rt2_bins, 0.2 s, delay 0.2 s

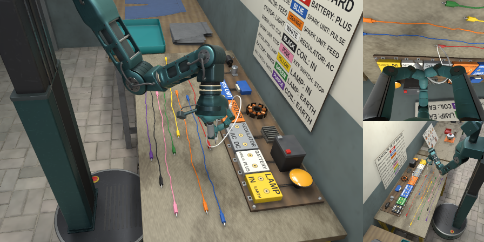R 451 -258 156, 25 10 -96, 38 90 20, 1, tips 0 -6 133, 10 5 137, -9 5 137. Base. Camera 233 -894 755, 13 75 -65, 99 -14 3

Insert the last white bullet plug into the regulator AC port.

0 147 144 126 151 116 117 255 128 128 128 128 128 128 128 128 128 128 128 128
